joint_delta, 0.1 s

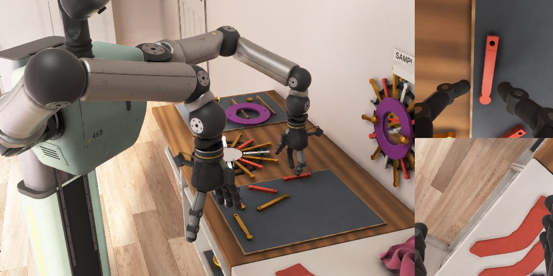R joints 126 20 -115 109 -68 28 87, 480 -74 268, 0 0 -100, 0 100 0, 126, tips 0 -75 145, 23 74 147, 0 74 147, -23 74 147. L joints 73 89 -91 97 -73 -3 -123, 374 576 49, -1 1 -100, 76 -65 -2, 29, tips 0 24 145, 23 -102 129, 0 -23 146, -23 -102 129. Torso joints 705. Base. Camera 1048 -889 939, -52 74 -43, 83 56 -4

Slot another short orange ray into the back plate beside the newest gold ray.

L496495498490509500486501t500501500i500500500m500501500r500500500 B500500500
